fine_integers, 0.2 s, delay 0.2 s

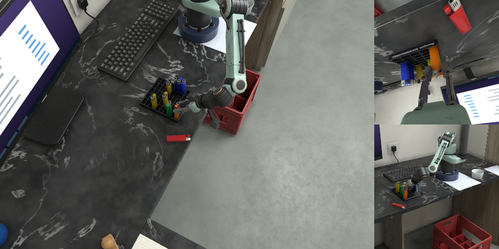R 426 134 81, 4 -68 -73, 100 -2 7, 22. Camera 905 399 991, -42 -21 -88, -45 89 0
42576,13401,8059,18114,17211,-6306,2206

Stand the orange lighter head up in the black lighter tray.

43170,13407,7131,18140,17768,-7062,119
